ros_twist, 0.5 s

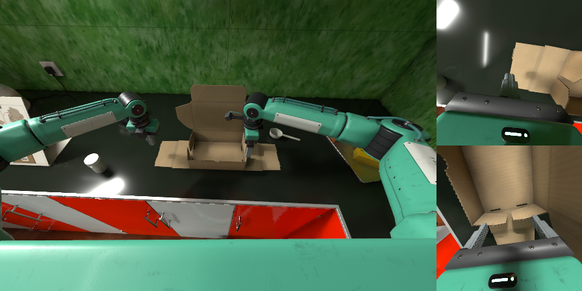R 576 -129 89, 0 0 -100, 100 -5 0, 100. L 595 291 85, 2 0 -100, -5 -100 0, 0. Base. Head 0 52. Camera 130 1 653, 62 0 -79, -1 -100 0

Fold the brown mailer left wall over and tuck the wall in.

right_twist: {linear: {x: 0.000, y: 0.000, z: 0.000}, angular: {x: 0.00, y: 0.00, z: 0.00}}
right_gripper: {position: 0.100}
left_twist: {linear: {x: 0.001, y: 0.024, z: -0.143}, angular: {x: 0.01, y: 0.04, z: 0.00}}
left_gripper: {position: 0.000}
cmd_vel: {linear: {x: 0.000, y: 0.000}, angular: {z: 0.000}}
head: {pan: 0.00, tilt: 0.00}
